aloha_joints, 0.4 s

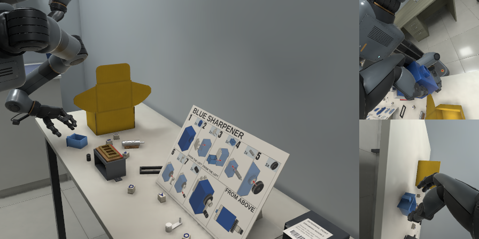R joints 77 -5 -109 74 -138 105 -99, 388 27 63, 12 -76 -64, 99 16 0, 75, tips 17 1 124, 28 93 125, 6 93 125, -13 40 66. L joints 78 58 -53 112 127 -110 -106, 440 107 399, 16 -9 -98, 99 -6 16, 51, tips 17 -15 124, 27 -82 125, 6 -82 125, -16 -82 121. Torso joints 769. Base. Camera -532 -1047 661, 81 46 -37, 50 -86 3
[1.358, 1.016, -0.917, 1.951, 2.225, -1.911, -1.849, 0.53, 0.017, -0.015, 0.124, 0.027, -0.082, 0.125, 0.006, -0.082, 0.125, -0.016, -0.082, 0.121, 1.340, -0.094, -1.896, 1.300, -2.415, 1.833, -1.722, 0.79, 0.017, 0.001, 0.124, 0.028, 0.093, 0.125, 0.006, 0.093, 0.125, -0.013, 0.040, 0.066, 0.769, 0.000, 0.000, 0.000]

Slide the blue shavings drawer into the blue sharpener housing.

[1.360, 1.016, -0.915, 1.951, 2.227, -1.912, -1.847, 0.38, 0.024, -0.070, 0.099, 0.025, -0.047, 0.116, 0.006, -0.063, 0.120, -0.018, -0.075, 0.121, 1.296, -0.052, -1.882, 1.327, -2.470, 1.846, -1.728, 0.79, 0.017, 0.001, 0.124, 0.028, 0.093, 0.125, 0.006, 0.093, 0.125, -0.013, 0.041, 0.066, 0.769, 0.000, 0.000, 0.000]
